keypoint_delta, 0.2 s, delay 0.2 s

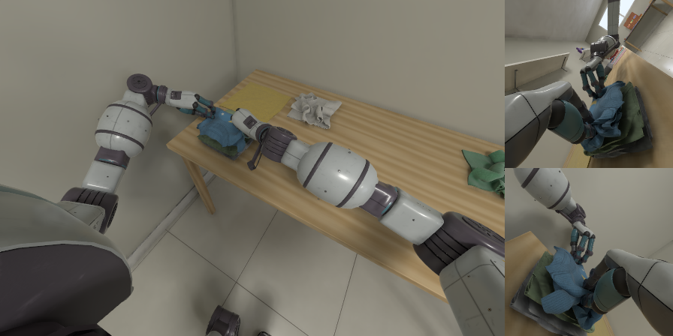R -37 509 564, -9 74 66, -66 -54 52, 1, tips 20 43 154, 34 63 155, 7 66 156. L -178 510 636, 62 75 25, -78 54 31, 0, tips 20 -46 154, 29 -66 156, 6 -65 156. Base. Head 26 54. Camera 1389, 0 81 58, 100 0 0

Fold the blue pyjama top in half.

R511503516488509485494514481t504531487i495481491m500488494 L508502516489512485490512487t505468487i500524490m501511494
